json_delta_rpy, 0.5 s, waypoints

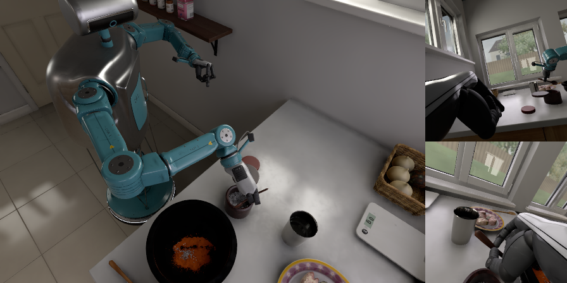R 581 -486 133, 40 -11 -91, 17 -97 20, 0, tips 18 36 106, 19 52 107, 7 45 63. L 445 60 172, 19 -76 -62, -75 30 -59, 0, tips 21 -44 81, 17 -47 124, 6 -44 74. Camera 405 -809 773, 6 66 -75, 100 -4 5

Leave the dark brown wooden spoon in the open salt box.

{"right": {"position": {"x": 8.4, "y": 6.6, "z": -0.9}, "rotation": {"roll": 11.2, "pitch": -9.7, "yaw": -25.7}, "thumb": {"thumb_x": 0.6, "thumb_y": 4.5, "thumb_z": -2.1}, "index": {"index_x": 0.7, "index_y": -3.7, "index_z": -1.9}, "middle": {"middle_x": 0.0, "middle_y": 0.1, "middle_z": 0.1}}, "left": {"position": {"x": 0.1, "y": 0.1, "z": 0.0}, "thumb": {"thumb_x": 0.5, "thumb_y": -0.8, "thumb_z": 0.0}, "index": {"index_x": -0.6, "index_y": 0.1, "index_z": -0.1}, "middle": {"middle_x": 0.0, "middle_y": 0.0, "middle_z": -0.1}}}
